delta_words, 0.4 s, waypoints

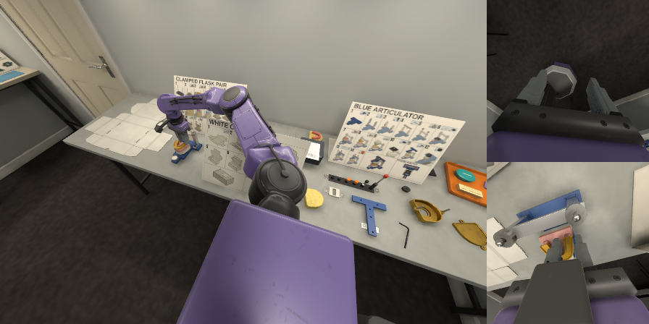R -302 584 598, -1 100 0, 87 1 -50, 27. L -465 466 -332, 0 100 0, -48 0 88, 73. Base. Head -70 52. Camera 676, 0 79 62, 100 0 0

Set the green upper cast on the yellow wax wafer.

R right 43 up 113 near 67 ccw 29 L right 0 B500500500 E500500
